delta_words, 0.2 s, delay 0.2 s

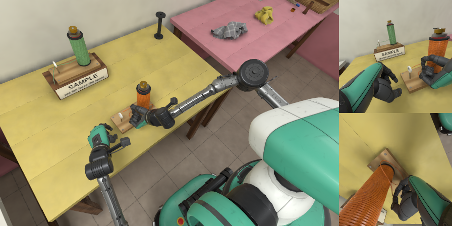R -79 701 436, -82 13 56, 9 99 -11, 0, tips 18 40 107, 20 51 108, 7 44 67, -10 42 59, -22 41 54. L -138 704 318, 25 84 48, 64 23 -74, 8, tips 15 -30 125, 16 -63 125, 6 -44 74, -10 -40 67, -21 -39 60. Base. Camera 777, 12 85 52, 99 -13 0

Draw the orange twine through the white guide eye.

R right 0 tipaway 0t501504498i500497498m500500500r500500499l500500500 L left 4 up 16 away 54 tipnear 2 tipright 2 open 1t500500500i500499500m500500500r500499500l500501499
